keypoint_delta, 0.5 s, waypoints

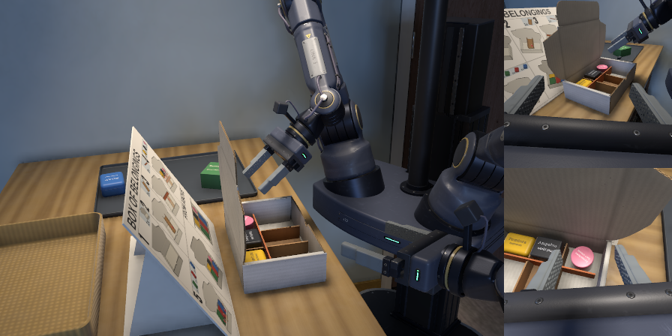R -9 453 976, -73 62 -29, -44 -10 89, 67. L 169 413 654, -69 7 72, 72 13 68, 110. Base. Camera 586, -2 40 92, 100 4 0

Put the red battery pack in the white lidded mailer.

R333506682582514465513502417 L500500500499500500499500500 B500500500
